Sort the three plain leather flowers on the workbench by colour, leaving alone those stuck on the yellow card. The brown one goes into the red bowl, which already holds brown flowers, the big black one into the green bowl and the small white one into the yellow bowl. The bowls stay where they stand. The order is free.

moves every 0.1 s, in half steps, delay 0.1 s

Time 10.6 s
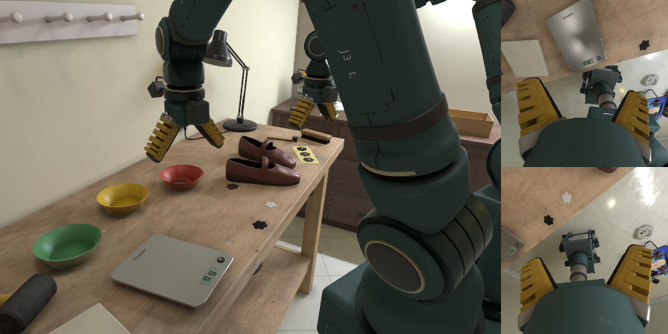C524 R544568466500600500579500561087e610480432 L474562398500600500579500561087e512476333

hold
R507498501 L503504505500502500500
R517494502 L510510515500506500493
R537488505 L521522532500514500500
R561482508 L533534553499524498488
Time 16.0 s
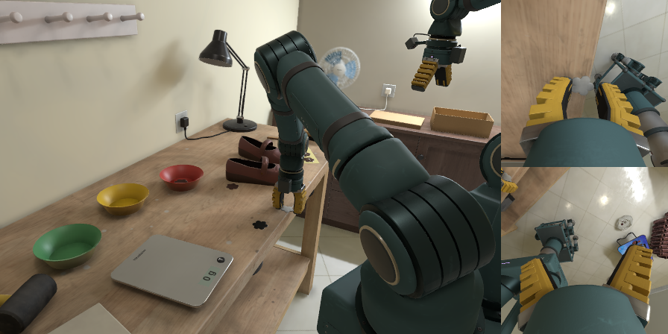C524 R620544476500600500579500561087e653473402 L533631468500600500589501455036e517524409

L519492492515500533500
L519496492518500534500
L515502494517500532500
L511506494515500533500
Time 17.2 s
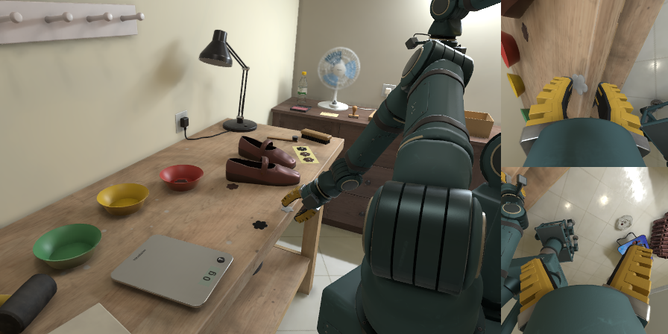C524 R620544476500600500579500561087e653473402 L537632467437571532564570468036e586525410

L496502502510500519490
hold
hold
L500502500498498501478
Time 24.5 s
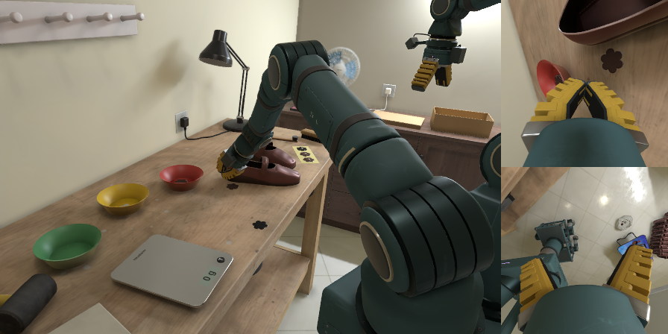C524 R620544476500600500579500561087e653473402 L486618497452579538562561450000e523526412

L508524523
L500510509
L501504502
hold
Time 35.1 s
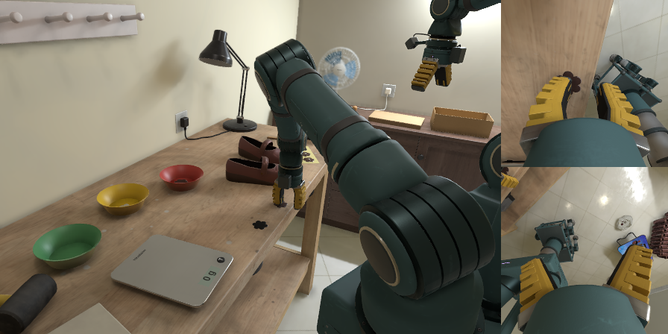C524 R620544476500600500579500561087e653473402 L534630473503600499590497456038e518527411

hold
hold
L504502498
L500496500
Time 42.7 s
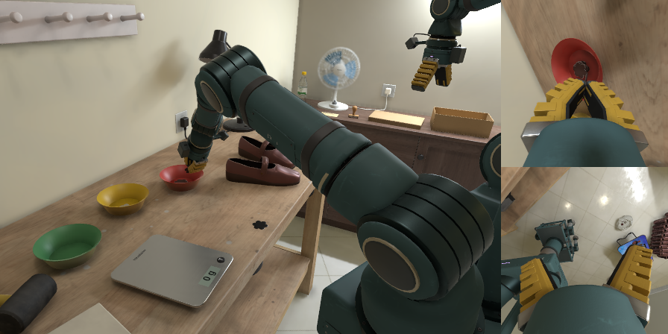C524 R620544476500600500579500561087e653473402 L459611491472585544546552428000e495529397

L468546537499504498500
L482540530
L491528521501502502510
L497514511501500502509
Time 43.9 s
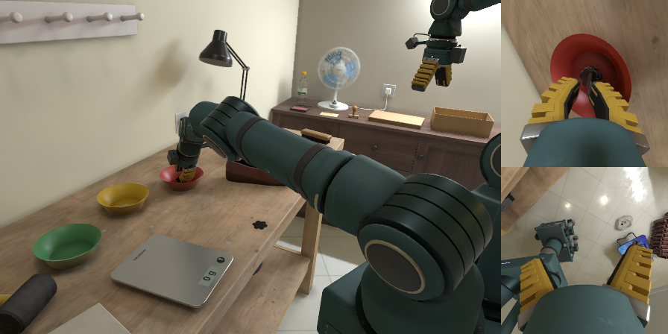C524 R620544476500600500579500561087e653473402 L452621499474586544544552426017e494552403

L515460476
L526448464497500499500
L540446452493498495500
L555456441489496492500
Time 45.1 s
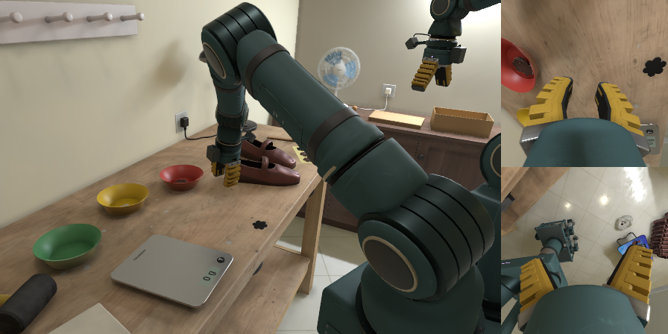C524 R620544476500600500579500561087e653473402 L489609466490598514560517422036e497514390

L581514439477492483500
L577524444480492483500
L566534454485494490500
L553540463490498494497
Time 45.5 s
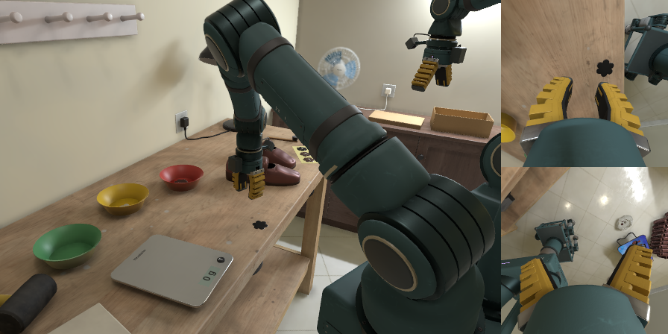C524 R620544476500600500579500561087e653473402 L505612454501600500566499424035e498510388

L534536475495500496500
L521528484
L508514494
hold
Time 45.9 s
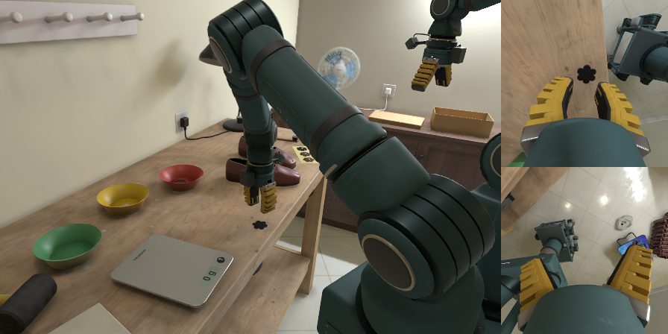C524 R620544476500600500579500561087e653473402 L512619449503600497566495425035e499511390

hold
hold
hold
hold
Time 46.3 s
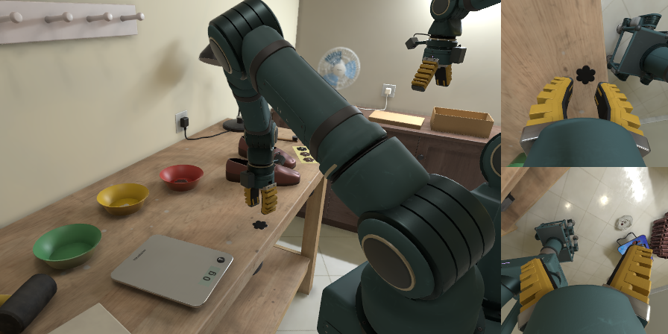C524 R620544476500600500579500561087e653473402 L512619449503600497566495425035e499512390

hold
hold
hold
hold
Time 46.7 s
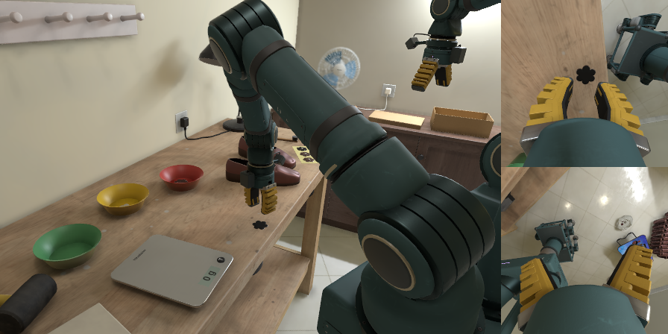C524 R620544476500600500579500561087e653473402 L512619449503600497566495425035e499512390

hold
L500506500
L500514500
L500528500
L502540499
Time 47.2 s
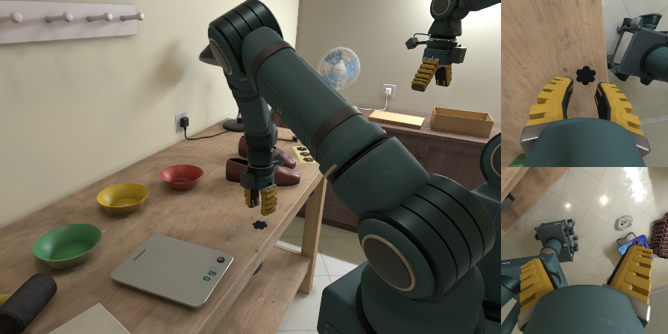C524 R620544476500600500579500561087e653473402 L512620449503600497566495425035e499512391

L502542499
L502536499
L500526500
L501520497
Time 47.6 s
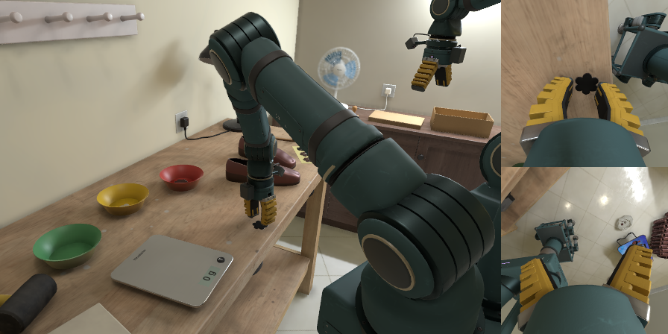C524 R620544477500600500579500561087e653473402 L512628449504600497566495425035e499517394

L501510493
L504504486
L507502476
L510502468497498499500
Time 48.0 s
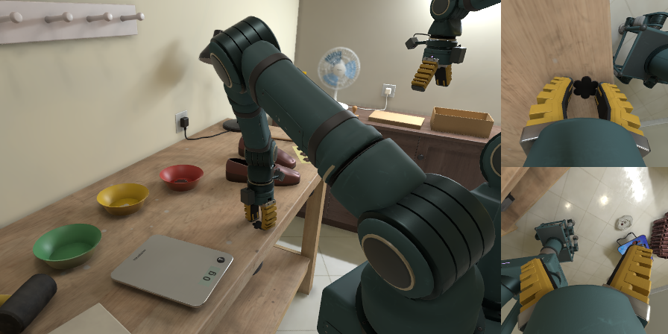C524 R620544477500600500579500561087e653473402 L512631448503600497565496424036e499518395

L512502462
L511504465
L511504465
L511504465
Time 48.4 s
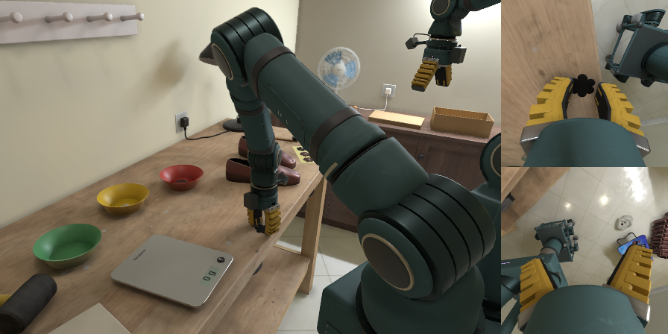C524 R620544476500600500579500561087e653473402 L514631442503600497566495425036e500515393

L511504469
L507506478
L504506486
hold
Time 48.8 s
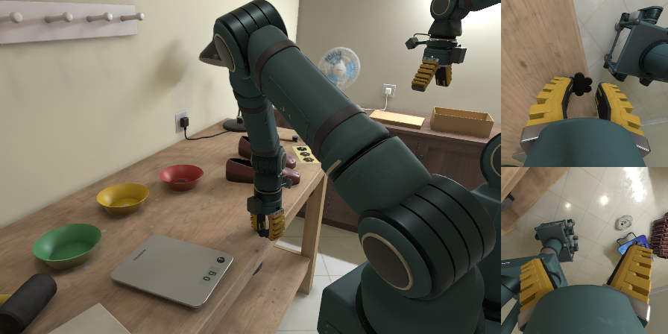C524 R620544476500600500579500561087e653473402 L516630436503600497566496425036e501512392

hold
hold
L502506492
L506506490
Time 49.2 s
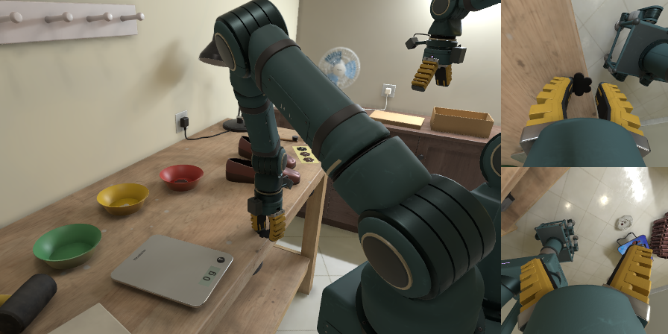C524 R620544476500600500579500561087e653473402 L516630436503600497566496425036e501511392

L508506489
L506506490
hold
hold
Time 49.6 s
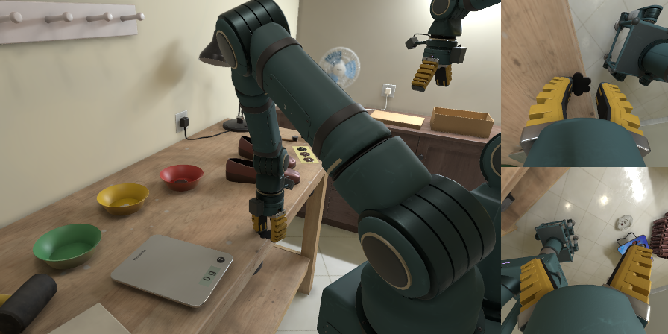C524 R620544476500600500579500561087e653473402 L517630435503600497566496425037e502511392

hold
L505506493
L505504493
L503502496501498502500
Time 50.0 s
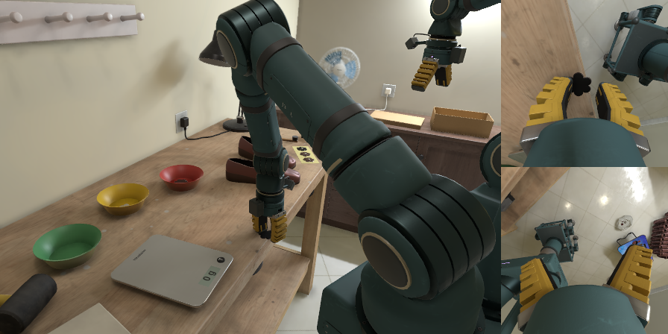C524 R620544476500600500579500561087e653473402 L517630435503600497566496425037e502511392

L500500500504496507500
L504498500511492517500
L510494497518490525500e603458532
L513494495519490524500e618462535
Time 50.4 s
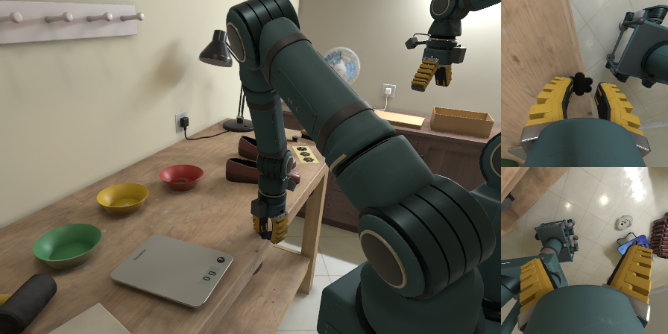C524 R619544476500600500579500561087e653473402 L518631434497600501568503427035e508508394

L511498494515490519500e622476533
L506500494514490518500e639488535
L507502492508492516500e584496521
L507500496509492513500e498502501
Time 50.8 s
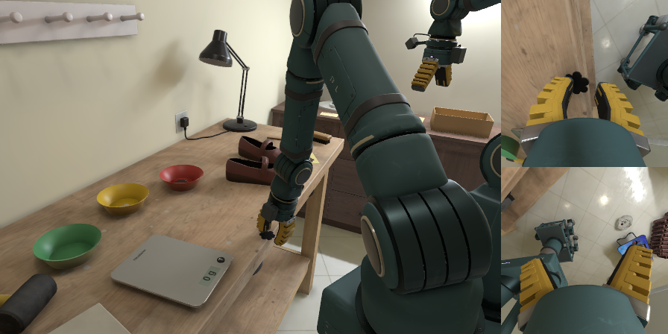C524 R619544476500600500579500561087e653473402 L520630433481598512571522433035e534502402

L500502500512492514500e459506495
L497502504514494513500
L504502503513494516500
L504504503516490521500
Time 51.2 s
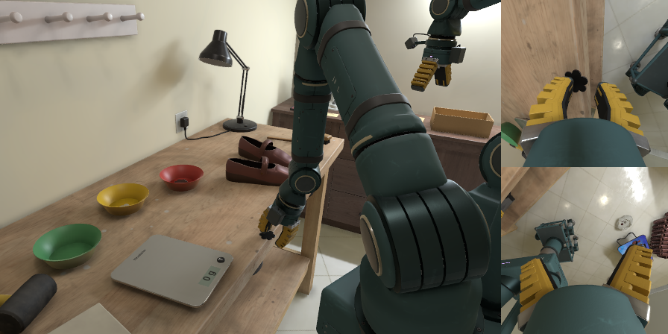C524 R619544476500600500579500561087e653473402 L520630432471594518572534439035e532503402

L501506502520488525500
L497508504522486529500
L498506505522486529500
L501506506522488529500e542536532
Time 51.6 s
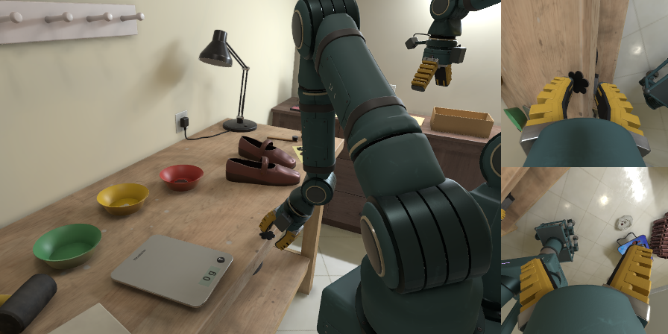C524 R619544476500600500579500561087e653473402 L520631433454585527569553450035e533507405

L498506505522488529485
L496506505522486529500
L497504504520488525500
L499502503512494514500
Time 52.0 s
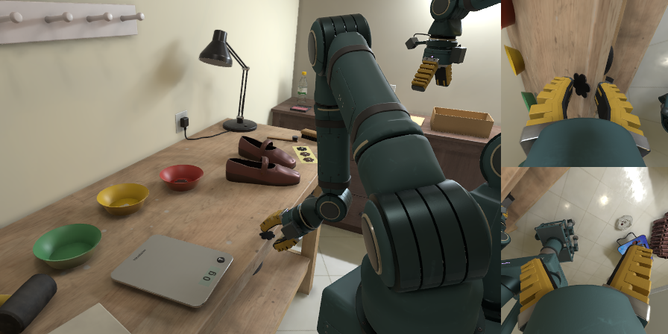C524 R620544476500600500579500561087e653473402 L520633434435568534559573467035e541516412

hold
hold
L499500498500500500478
hold
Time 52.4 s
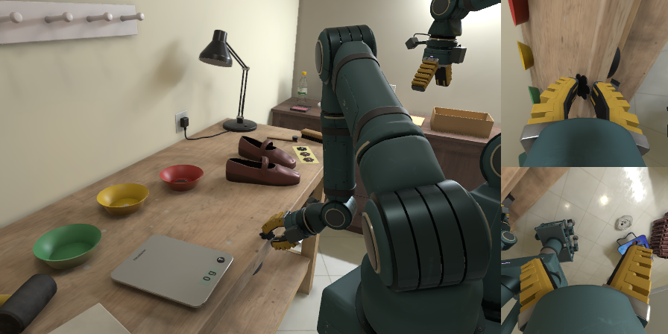C524 R620544476500600500579500561087e653473402 L520633434430562536555579473022e544519414

hold
hold
L498500501
L493490504
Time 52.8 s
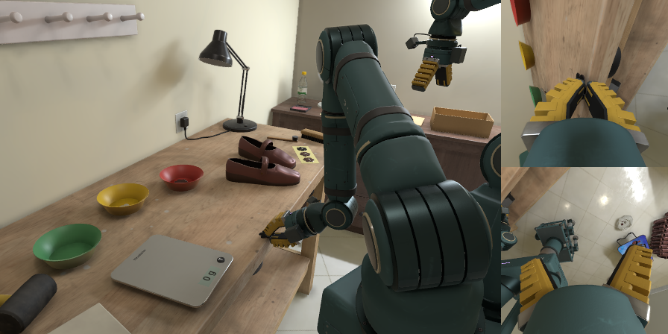C524 R620544476500600500579500561087e653473402 L520632434429561536555579473002e545518414

L485472506496500497500
L472452503495500491500
L463440499493500486500
L469448496493500488500
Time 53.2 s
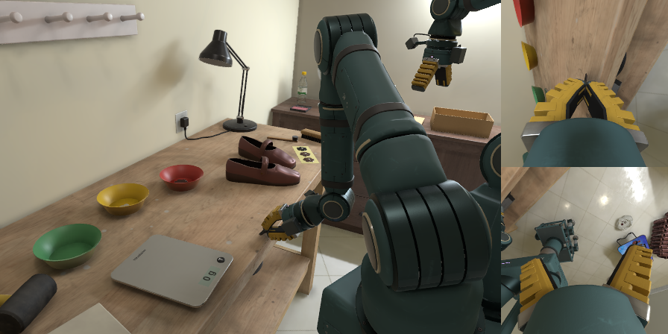C524 R620544477500600500579500561087e653473402 L517627435431563535556577471000e541512410

L479468495495500491500
L490486498
L496496502499500498500
L500500500
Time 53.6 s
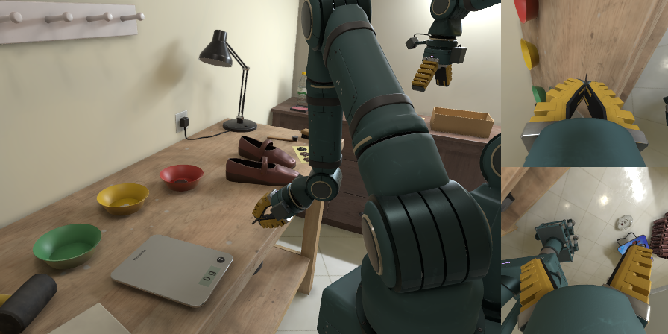C524 R620544476500600500579500561087e653473402 L512619434436569533562572469000e535502402

Le508498502
hold
hold
L489500497499500498500
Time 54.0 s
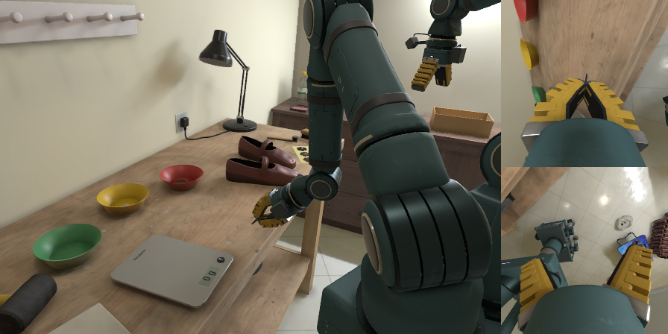C524 R620544476500600500579500561087e653473402 L512619434436569533562572469000e536502402

L476496493
L453492484497500495500
L432488479496500493500
L414484473495500491500
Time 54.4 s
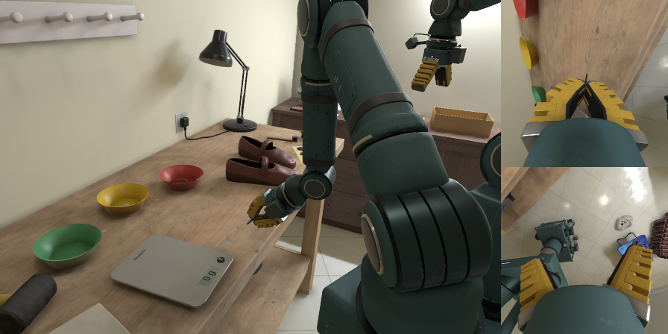C524 R620544476500600500579500561087e653473402 L508618433437571532563571468000e532501400

L404484472495500491500
L400484469495500491500e439480449
L397486468495500491500e445484448
L400488469495502491500e449488450
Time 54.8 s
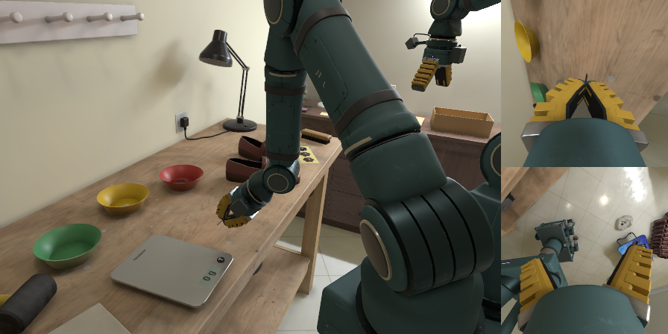C524 R620544476500600500579500561087e653473402 L488615427442576529568565466000e518496390

L400490469495502491500e451492454
L398492470495500491500e453496459
L397494468494500489500e458502463
L400496469494500489500e462506470
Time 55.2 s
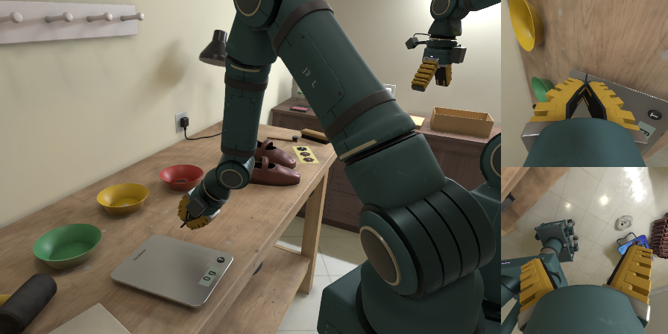C524 R620544476500600500579500561087e653473402 L467613420447580527572559463000e508495380

L400494469495500491500e465510478
L400494469495500491500e469514485
L397496468495500491500e470518491
L400496469495500491500
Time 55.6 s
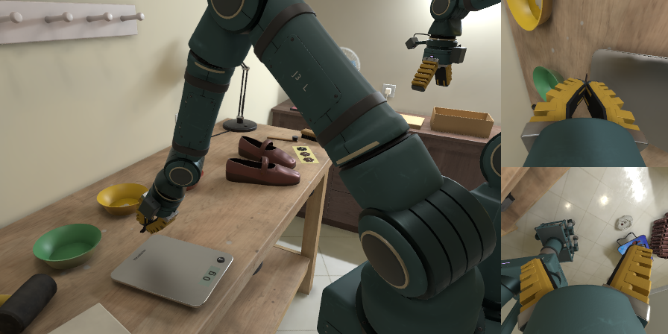C524 R620544476500600500579500561087e653473402 L445612414453585524576552461000e500497375

L398496470495502491500
L405502475497502490500
L411510481496500493500
L420522490497500495500
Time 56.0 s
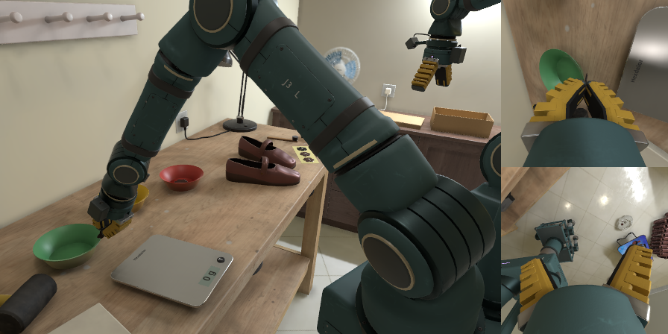C524 R620544476500600500579500561087e653473402 L424611408460589521579546458000e494503377

L432532500498500496500
L446540508e464560510
L457540513e469554505
L471532513e479542507
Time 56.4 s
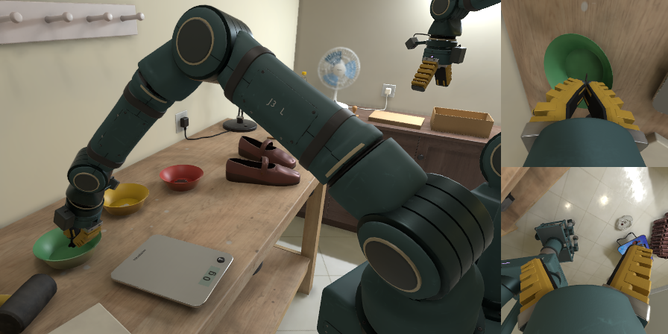C524 R620544476500600500579500561087e653473402 L410618407463591520580542458000e487516380

L482524509500500500510
L493512504500500500509
L498504501
hold
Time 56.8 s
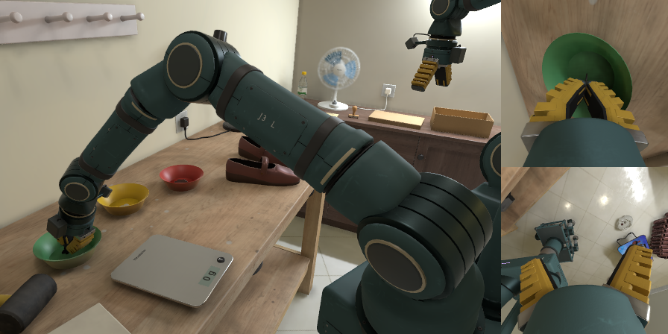C524 R620544477500600500579500561087e653473402 L405623409463591520580542458005e484522382

hold
hold
hold
hold
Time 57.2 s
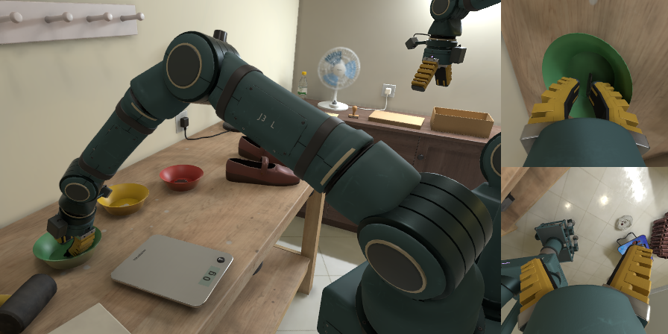C524 R620544476500600500579500561087e653473402 L405623409463591520580542458017e484522382

L504492498
L511482494
L521464489
L530450484500500500511
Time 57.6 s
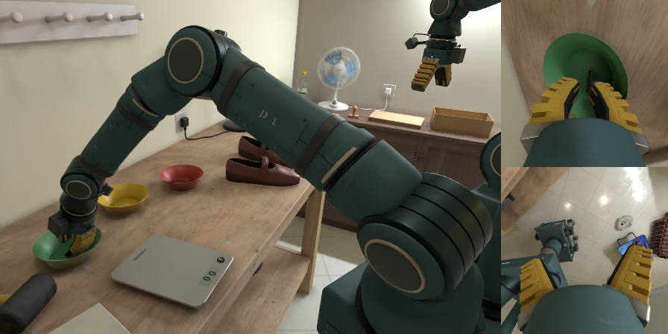C524 R620544477500600500579500561087e653473402 L407620408463591520580542458017e485521381

L539440479
L546436476500500500537
L551434473
L555434471500500500540
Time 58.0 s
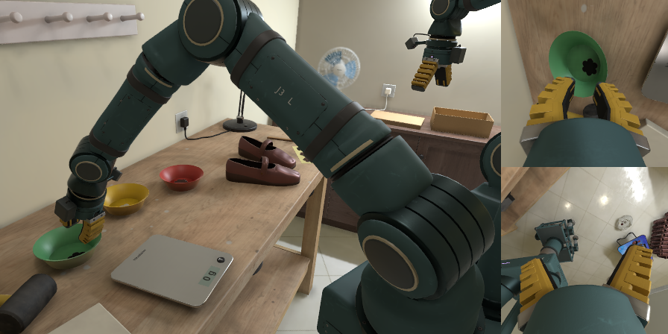C524 R620544477500600500579500561087e653473402 L415608404462590520580543458042e491507378

L551440473499500498524
L544450477499500498516
L532466483
L519480490
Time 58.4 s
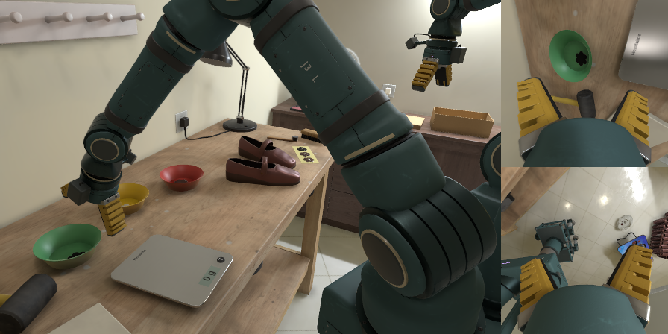C524 R620544476500600500579500561087e653473402 L426596398463591520580542458087e501494372

L507492496
L502498499
hold
L500500500
